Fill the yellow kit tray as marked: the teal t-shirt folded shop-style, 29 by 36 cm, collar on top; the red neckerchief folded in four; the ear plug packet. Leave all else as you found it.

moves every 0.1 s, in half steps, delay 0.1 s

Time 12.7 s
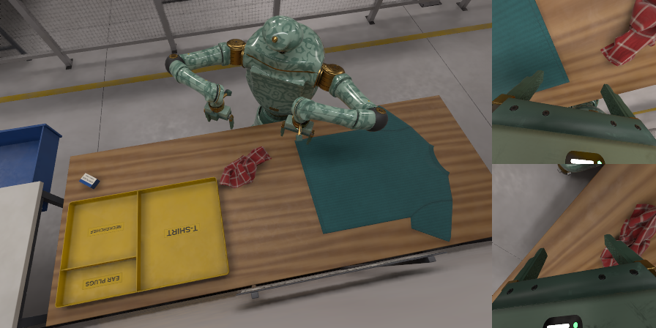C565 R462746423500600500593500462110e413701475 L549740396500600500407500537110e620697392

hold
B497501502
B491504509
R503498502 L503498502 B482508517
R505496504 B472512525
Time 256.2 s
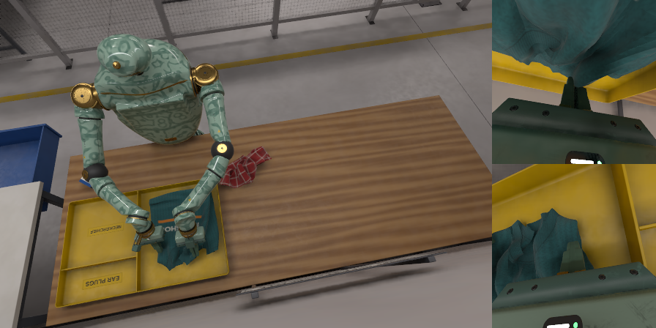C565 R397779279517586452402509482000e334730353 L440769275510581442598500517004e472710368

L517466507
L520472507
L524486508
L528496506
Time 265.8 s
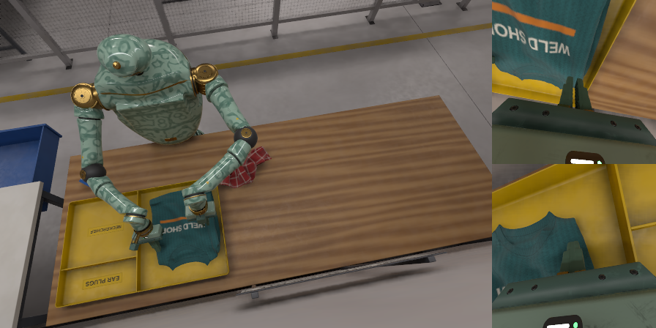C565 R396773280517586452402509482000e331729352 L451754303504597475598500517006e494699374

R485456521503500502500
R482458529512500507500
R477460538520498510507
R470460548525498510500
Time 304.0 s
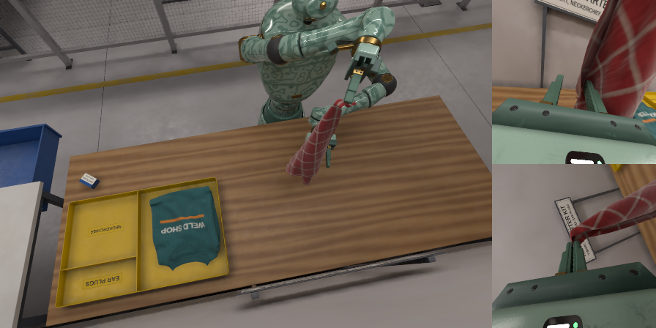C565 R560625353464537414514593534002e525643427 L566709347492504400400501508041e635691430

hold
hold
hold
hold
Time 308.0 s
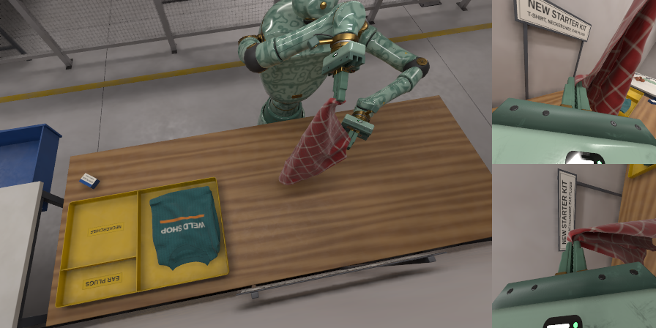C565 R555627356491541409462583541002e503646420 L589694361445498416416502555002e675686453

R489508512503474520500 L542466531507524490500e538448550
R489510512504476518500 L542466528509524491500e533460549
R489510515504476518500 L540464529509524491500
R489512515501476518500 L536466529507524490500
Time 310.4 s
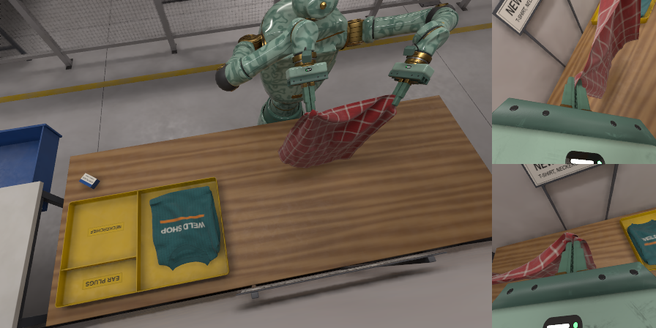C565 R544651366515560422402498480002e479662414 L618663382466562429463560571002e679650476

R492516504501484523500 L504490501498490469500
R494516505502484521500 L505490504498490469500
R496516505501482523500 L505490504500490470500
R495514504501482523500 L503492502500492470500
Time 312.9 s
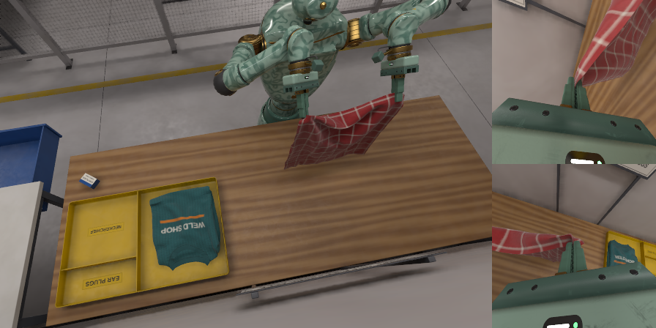C565 R541659367513567427421463452002e477666413 L620659382513567427488574566002e663635472

hold
hold
hold
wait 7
R495504511 L502504511503500500500
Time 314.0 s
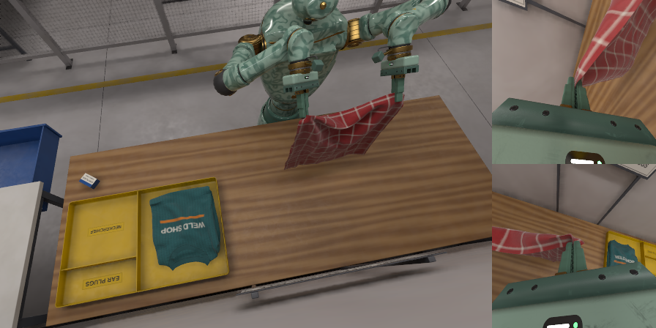C565 R541659367513567427421463452002e477666413 L620659382513567427488574566002e663635472

R490510520502500501500 L502510524
R488514531504500501500 L502514534504500501500e520510510
R486516537506500502500 L506516539507502500500e524518508
R484518535508500503500 L506518539507502500500e522514511
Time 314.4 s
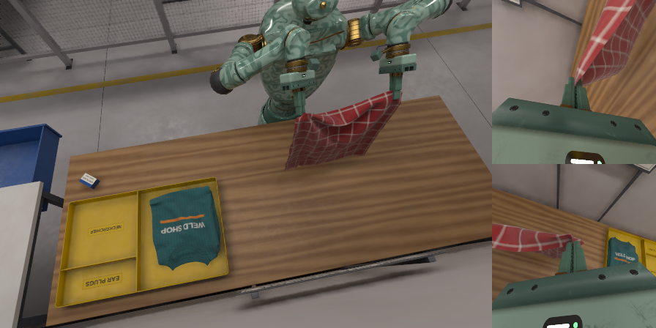C565 R538662373513569429421464451002e472665415 L621662388513569429488572568002e667637474

R485518534509500501500 L504518538507500500500e520512510
R486516537507500500500 L502516538507500500500e518514506
R487518535507500500500 L500518537507500500500e514512508
R489516532506500502500 L500516534507500500500
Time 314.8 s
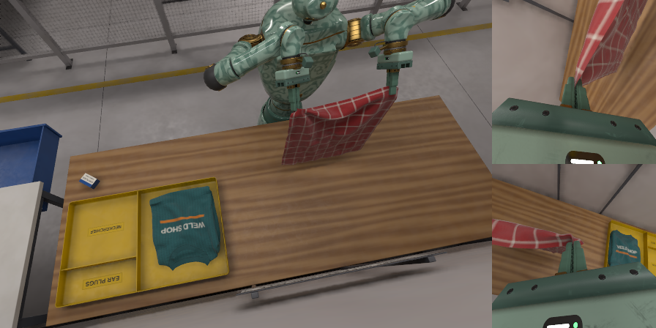C565 R535666381512573432421466449002e467663418 L621666396512573433487568572002e671640476

R491514533506500502500 L498514533506500502500
R491514533506500502500 L497516535504500501500e510506507
R492514531506500502500 L498516533506500499500e512510501
R493516530507500500500 L498514530507500500500e509508501
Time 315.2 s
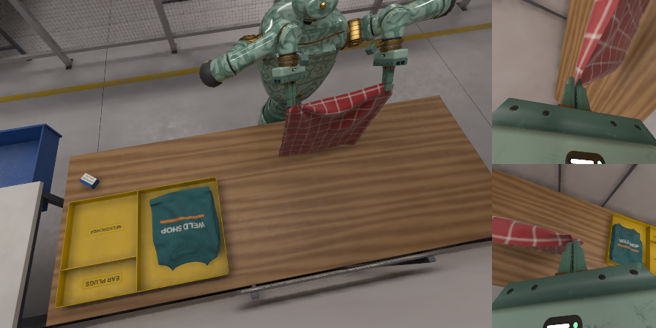C565 R534670388511575435421467448002e464661421 L621670404512575435487566574002e674641478

R493516530507500500500 L496514529506500502500
R493514530506500502500 L495514531507500500500
R495512531506500502500 L495512531507500500500
R493512530506500502500 L496514529506500502500e506506505
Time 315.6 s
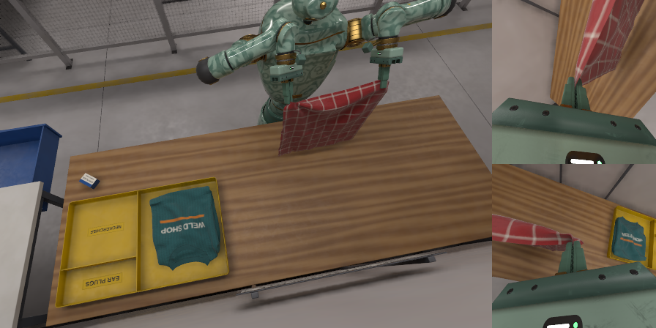C565 R532673394511578439422469446002e461660423 L620673410511579439486562577002e675641480

R494512525506500502500 L496514526506500502500e508512496
R496510519506500502500 L497510520506500499500
R498506513 L498506513
R499502509503500500500 L498502506502500501500
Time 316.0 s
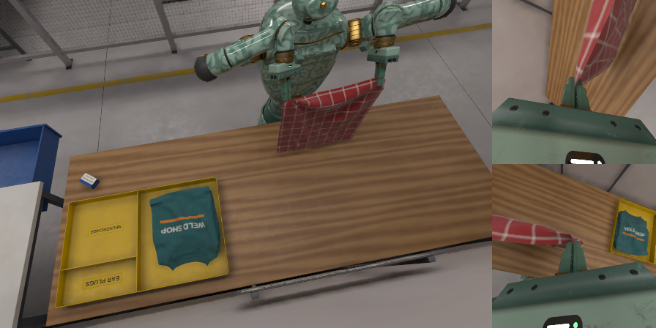C565 R531675398510581442422470445002e460659425 L619675414511581442486559579002e676643480

L500500503502500501500
hold
hold
L499498502
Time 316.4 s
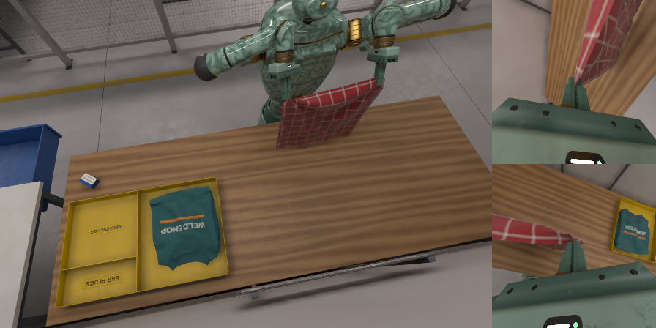C565 R531675399510581442422471445002e460659425 L619675414510581442486559580002e676643480

hold
hold
hold
R501506486498498499500 L502504487
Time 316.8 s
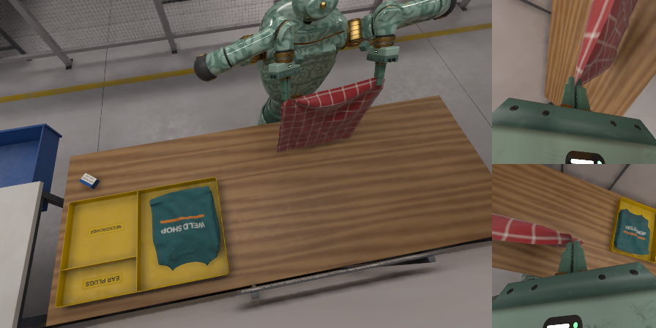C565 R531675399510581442422471445002e460659425 L619675415510581442486559580002e676643480

R502512470 L507510470498500499500
R505518456497500500500 L511518458
R507520450 L513522452497500500500
R509524450496500499500 L512526449
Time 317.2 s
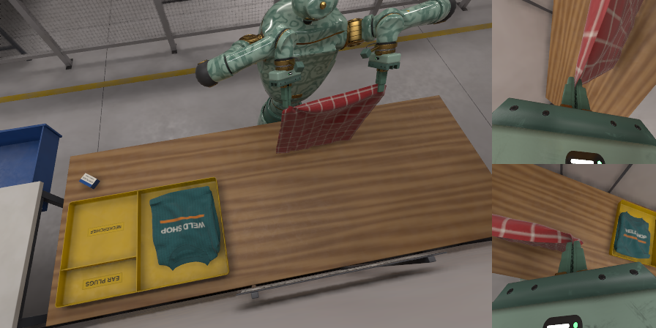C565 R532679390510581442422470445002e461665421 L621679406511581442486559579002e676646476

R508526451 L509528450496500499500
R508530451496500499500e514550478 L508530451
R510532453 L507532453496500499500
R509534454 L509534454
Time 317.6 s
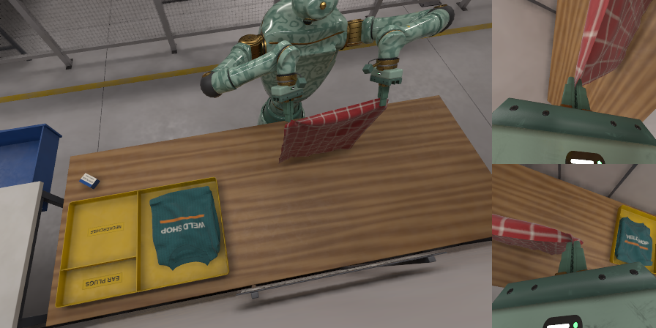C565 R534686379511579440422469446002e464675416 L623686395511579440486561578002e676652469

R507534456496500499500 L507534456497502500500
R507536456 L506534458496502499500
R510536455497498498500 L507534456496500499500
R509536454494498498500 L507536456496500499500
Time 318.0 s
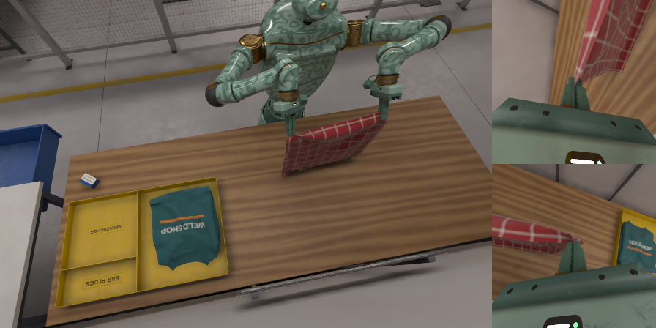C565 R536695369511578439422469446002e467685413 L625694385511578438487563577002e676658463

R507536456494500498500 L507536456496500499500
R508536459494500498500 L508536459494500501500
R508536459494500498500 L508536459493500500500
R509536457494500498500 L508538459494500498500
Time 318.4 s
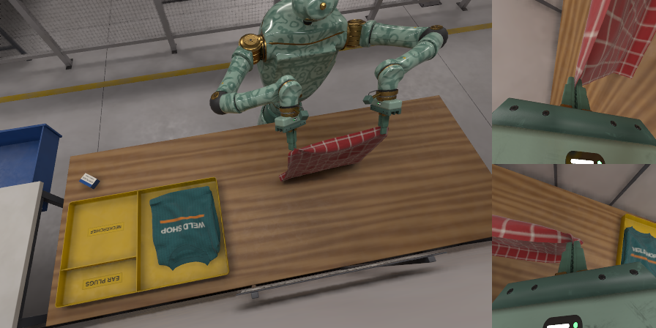C565 R538703359512575435421468448002e470695412 L627703375512575435486566574002e675664458

R509538457493500500500 L506538458494500498500
R508538459 L506538458493500500500
R508538459494500498500 L508538459
R508538459494500498500 L508538459496500499500e489520482
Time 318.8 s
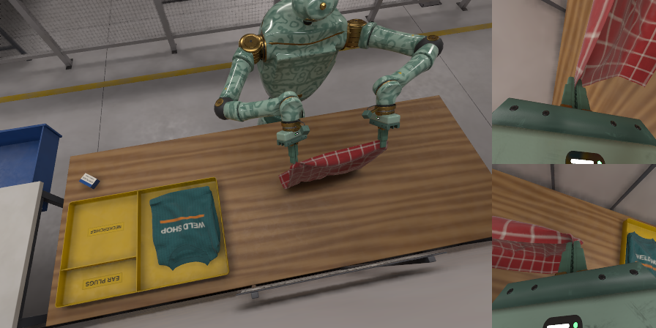C565 R539712349512573433421466449002e473703412 L629712365512573433487568572002e673671453

R508538459494500498500 L505538459494500498500
R507538460494500498500 L507538460494500498500
R507538460 L508538459494500501500
R508538459496498499500 L508538459494500501500
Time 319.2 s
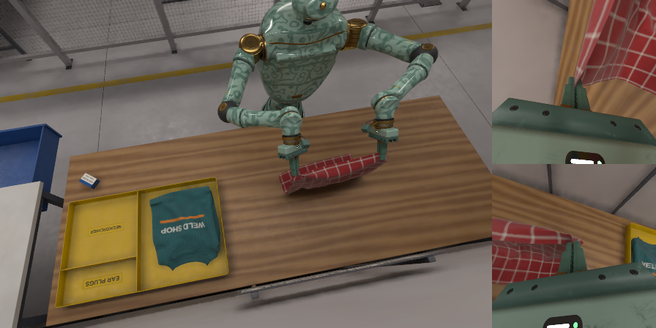C565 R541721340512571430421465450002e476708412 L630721356513571430487571569002e670676449

R509538460493500500500 L507538460494502498500
R508538459494500498500 L507538460494500498500
R508536461494500498500 L507538460496500499500
R505528469 L505530469496500499500
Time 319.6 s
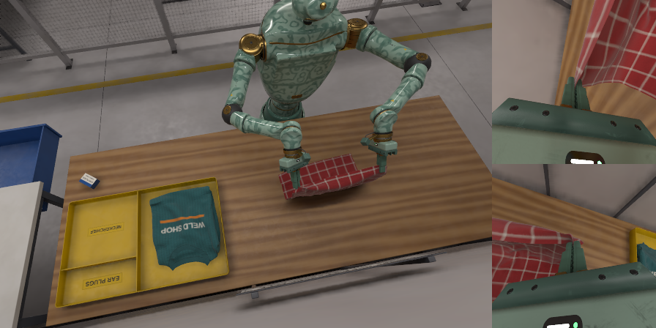C565 R543730331513568428421463451002e480712412 L632730347513568428488573567002e666683445

R504520481 L504518481
R503508492 L503506492
hold
R499498502
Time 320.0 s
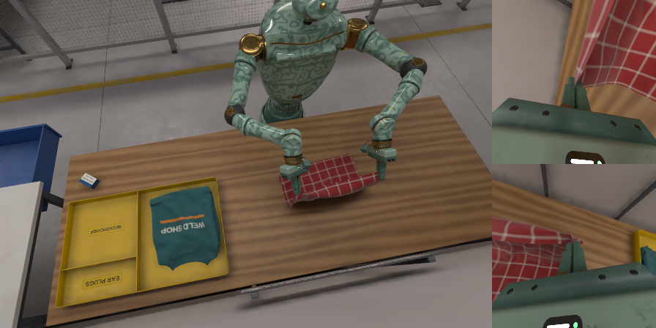C565 R543733328513567427421463452002e482713412 L632733344513567427488574566002e665685444

hold
hold
hold
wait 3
L502498494497500500500
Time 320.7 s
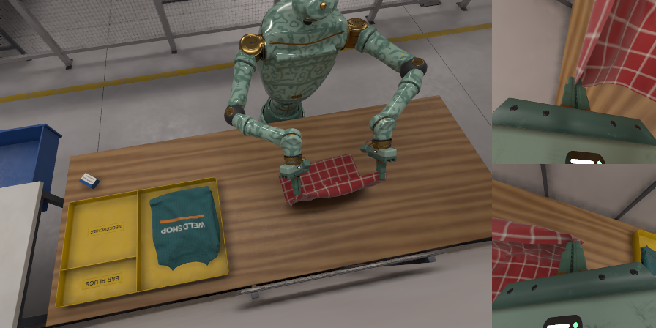C565 R543733328513567427421463452002e482713412 L632733344513567427488574566002e665685444

R502498501 L503498485
L505500479496500499500
R503498502 L505498476494500498500
R503498502 L506498475
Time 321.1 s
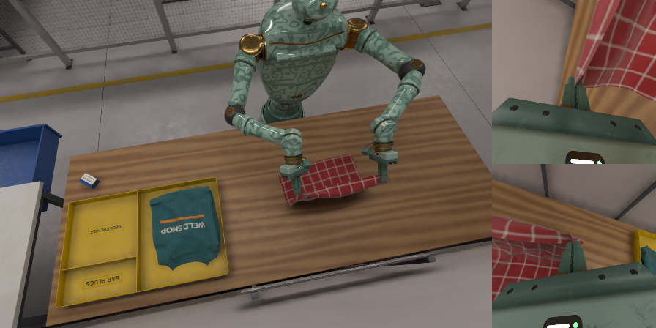C565 R544733328513567427421463452002e482713412 L634733339514565425488576564002e663686442

R503498502 L506498475496500499500
L504498481496500499500
L504498488
L502498494
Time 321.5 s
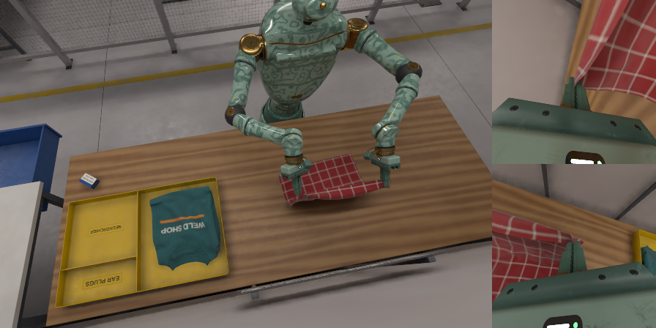C565 R544733328513567427421463452002e482713412 L635733335514563424489577562002e660687440

hold
hold
hold
R505512484497498500500 L500508503
R509524464496498499500 L500518503
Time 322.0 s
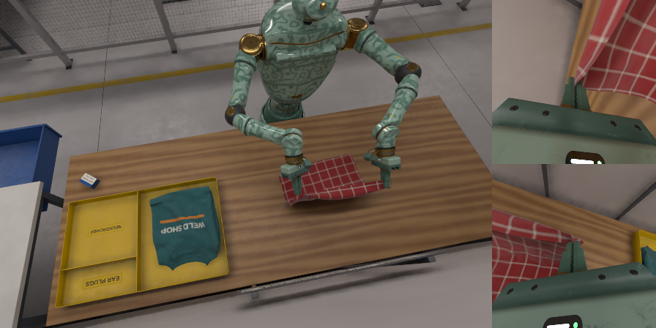C565 R544733327513567427421463452002e483713412 L635733335514563424489577562002e660688440

R510534455494498498500 L500526503498498499500
R510536455491498499500 L501528506498496499500e497510498
R508534466491496499500 L500526510500496500500e500506500
R505526479494496498500 L501520513
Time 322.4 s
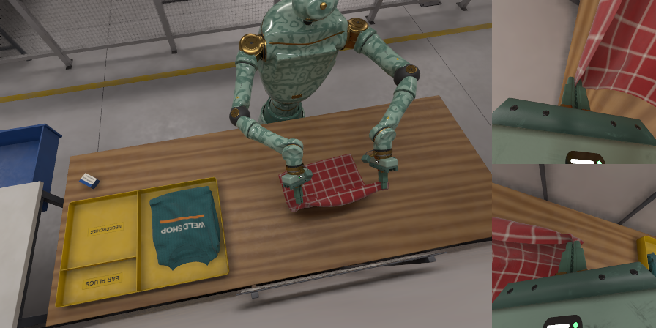C565 R546741318515564424421462452002e489715411 L635739335516563424488578562002e660690440

R501518496498496499500 L500516520502496501500
R498512513503496502500 L498512530502496501500
R494510532506496502500 L495510548504496501500
R491510543509496501500 L494508560507496500500
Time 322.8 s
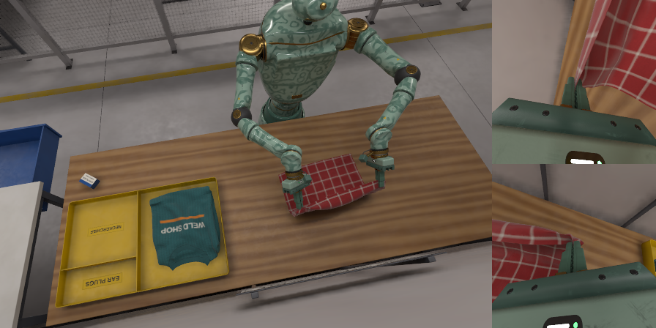C565 R547745318517564425423462449002e487717412 L635743341517564425486577562002e664691442

R492510549509496501500 L492508561
R492510549508498503500 L492512561504498501500
R491514546508498503500 L493516557504498501500
R491518543510498503500 L494518552504498501500
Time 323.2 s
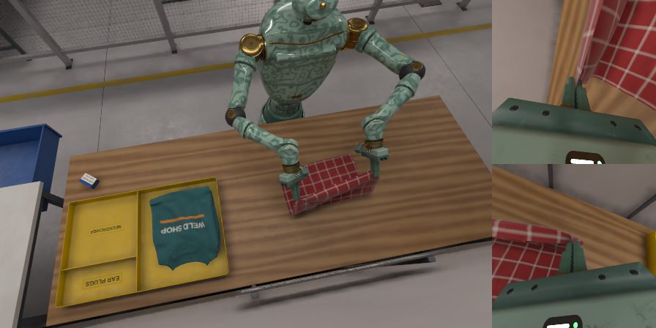C565 R545748329518568429424463446002e480719414 L633745354518567428484574565002e670691447

R491524546510498503500 L493524550e515502513
R491526546508498503500 L493528550
R493526544508500503500 L495528548503498500500
R491528543509500501500 L493530547
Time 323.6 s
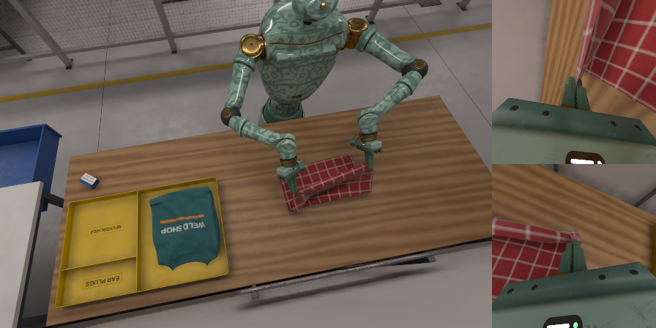C565 R543753338517573434426466442002e475721417 L631751365518568429483573566002e673693450

R492528541509498501500 L494532545503498500500
R491530540508498503500 L495534544
R493532537506500502500 L495534541502500501500
R493534537506502502500e490520517 L496536539502500501500
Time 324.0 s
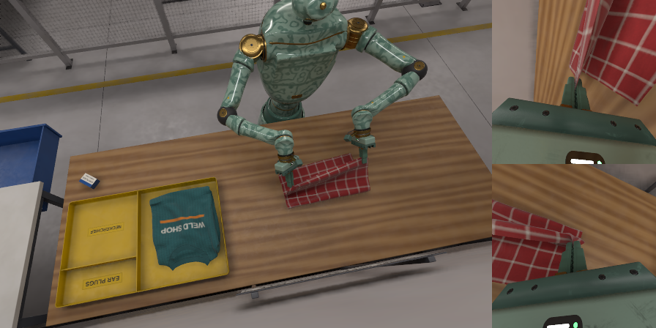C565 R541759347517577438427468440002e471724420 L630758375519569430482572567002e675697453

R492536534506500502500 L495536538
R491536533506500502500 L495540538
R492540531506500502500 L496542536503500500500
R493540530506500502500 L496542532
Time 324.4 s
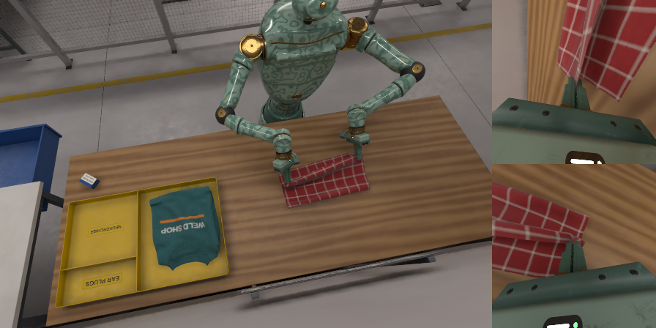C565 R540768355516580442427470439002e469728424 L628767383518570431482571568002e676702455

R495534524506500502500 L498534526
R497522515 L499522519
R497510508 L500510510
L500504503
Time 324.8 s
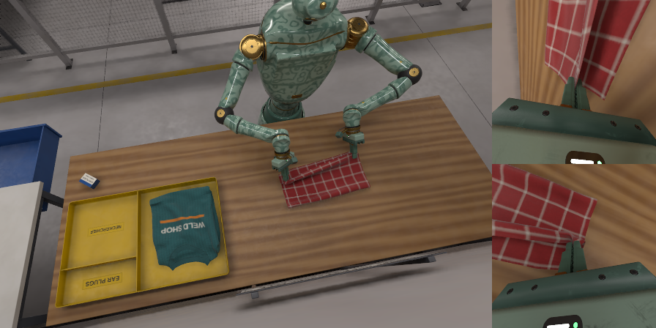C565 R539774360516582445427472437002e468730425 L628773388518571432482571568002e676706456

hold
hold
hold
R498500503 L501500506
R497502508 L501502513498500499500e502500501
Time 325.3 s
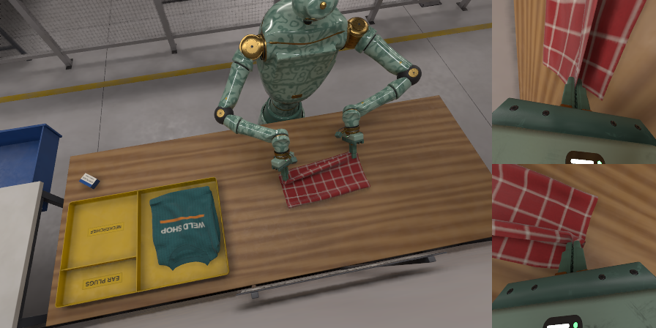C565 R539774360516582445427472437002e468730426 L627774388518571432482571568002e676706456

R497504510 L501506518494500498500e502504504
R496506512497502500500 L500508520494498498500
R497508515 L499510522494498498500
R494510515496500499500 L499510522492500497500
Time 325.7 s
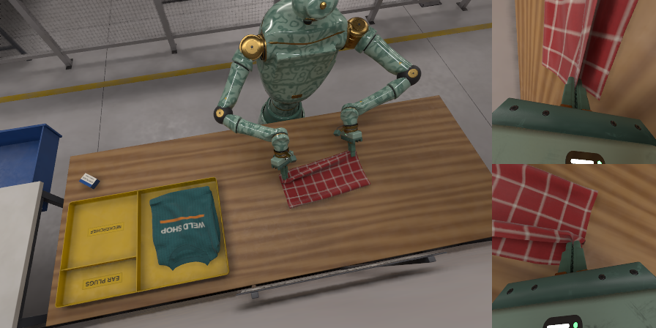C565 R539776363516581444427471438002e466731427 L627775392519568429482573566002e677708457

R493510512496500499500 L500510520491500496500
R493510512496500499500 L500510520491500496500
R493508510 L501508516492500497500
R495506506497502500500 L502506511494500498500
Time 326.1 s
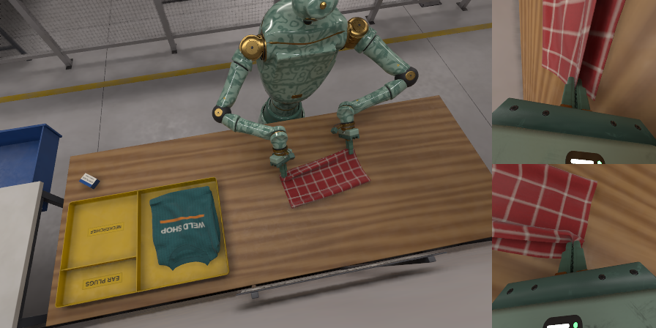C565 R538778366517580442427470438002e464732430 L626778396520563425484578561002e677712459

hold
hold
hold
R494498501497500500500 L502498504
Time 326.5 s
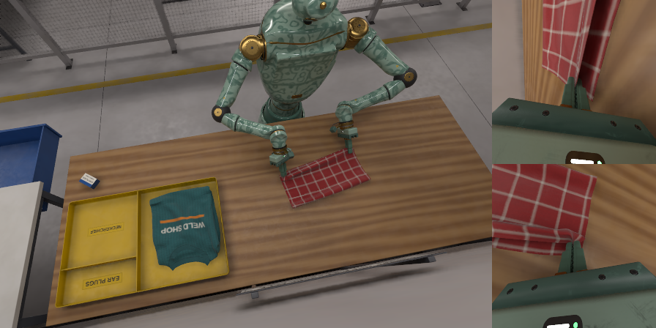C565 R538779367517579441427470439002e464733430 L626778397520562424484579559002e677713460

R495498504 L501498506497498498500
R492498507497502500500 L499498509494498498500
R494498508497502500500 L497496510494500498500
R493496510497502500500 L499494509494500498500
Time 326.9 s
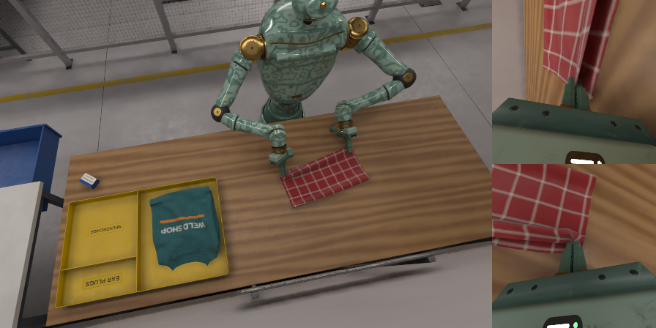C565 R538779368517578440427469439002e462733431 L626778398521559422484580557002e677714460

R493496510497500500500 L499496509494500498500
R495498506496500499500 L499498509
R496500505 L500498507497500498500
hold
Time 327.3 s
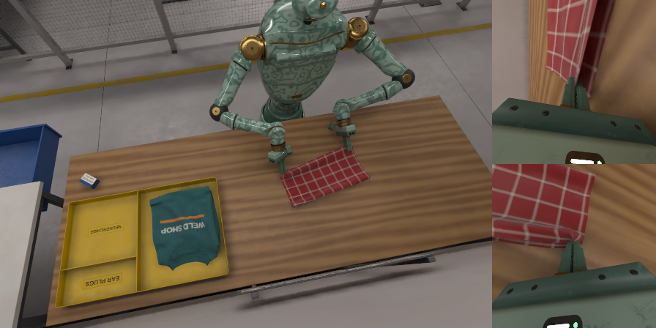C565 R537779371518577438427469440002e461734433 L625778400521557420485582555002e677716461

hold
hold
R497496498499502502510 L501498498500500500510
R497494498499502502509 L502496497500500500507
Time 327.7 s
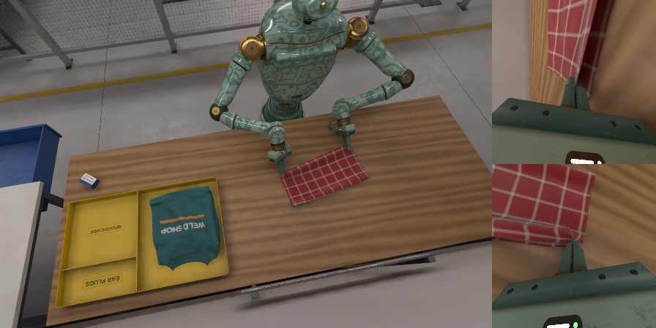C565 R537779371517577438426468440004e461734433 L625777400521556420485583554010e677716461

L502494497
R500494500500500500506 L500494497500500500504
L500494497
R500496500500500500504 L500496500
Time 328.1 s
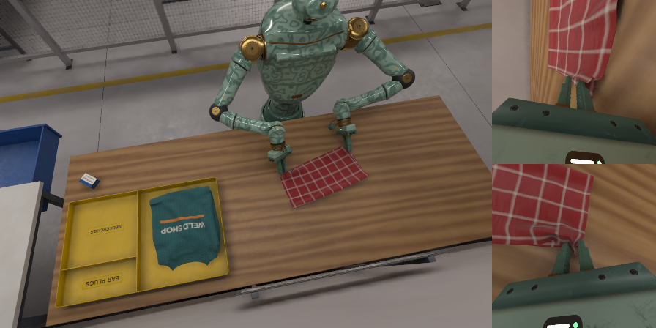C565 R536778371517577438426468441017e461733433 L625776400521556420485583554012e677715461

R499496504 L499496509
R497498510500500500504 L495496516500500500504
R494498515 L492498524
R495496521 L492498531e501508506
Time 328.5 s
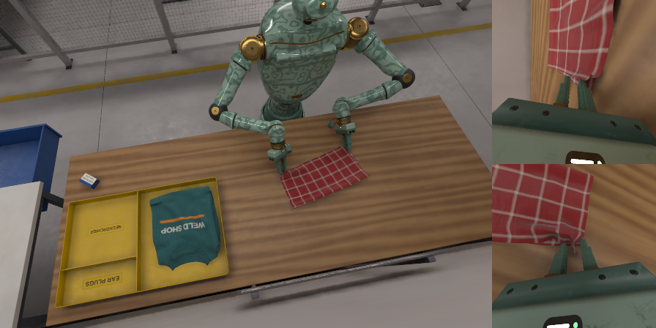C565 R536777372517577438426468441025e460733433 L624776403521556420485583554016e677717462

R494492528 L495492538e504506508
R491488533500500500503 L497486542500500500505e507506515
R491478536 L498478540e510504517
R494470532 L500470534e508500516
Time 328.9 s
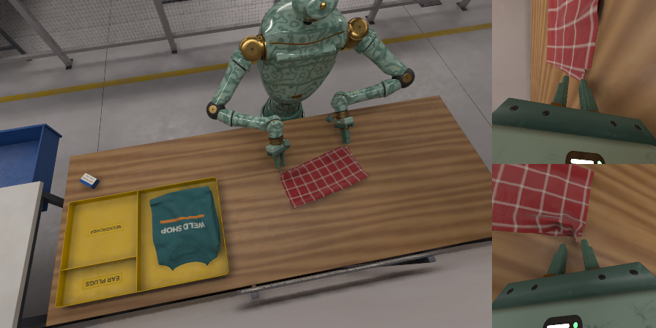C565 R534774379517577438426468441028e456733435 L623773412521556420485583554021e679717465

R496472526 L501470526e509496511
R497476518 L501474516
R499486509 L502484507
hold
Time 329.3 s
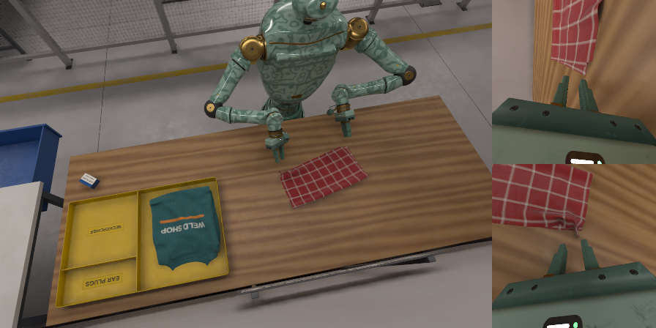C565 R534769383517577438426468441028e455731436 L623768415521556420485583554021e681716467

hold
hold
R500498493507500498497 L485496494506500502500
R503496485513500492492 L470494483514500505496
R505496479519500487500 L458492472520502507500
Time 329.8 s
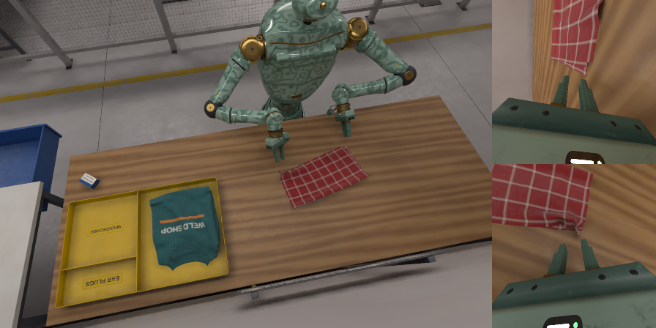C565 R534769382518578441426471440020e455730435 L621767414521559422484581557019e679716464

R505496476525500486496 L449492468523502509496
R506496475526502484500 L445492467525502510500e464478447
R509498474526502484495 L443496466526502512497
R508498476525500486500 L442498465526502512500
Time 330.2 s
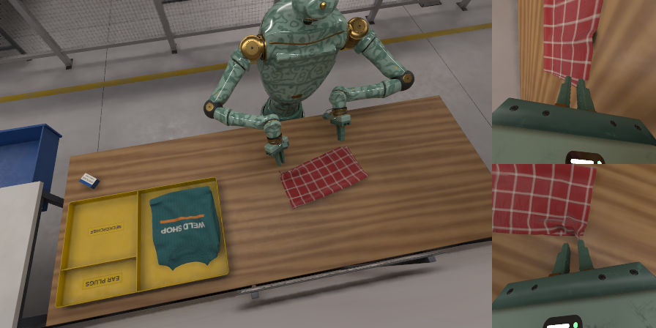C565 R535769377526586456423491437011e456727431 L610766407515573433480568570009e671712453

R508498476525500486500 L438498462526504512500
R508500476524502490500 L433500459525504513500
R506502475525504496497 L430502457524504515500
R508504476526504499500 L427504454524504518500
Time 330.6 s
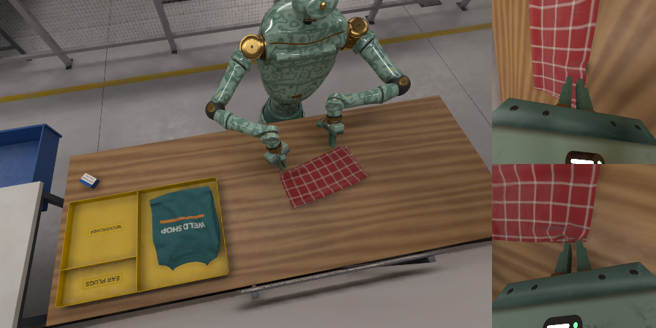C565 R537769371533590472422510438005e461725426 L596767398507586449476551583009e660710444

R508506476524504500500 L423506453524504518503
R507508478524504500500 L421508452524504518503
R508508479524504500495 L424510452524504518491
R509510481523504499500 L430512454524504518500
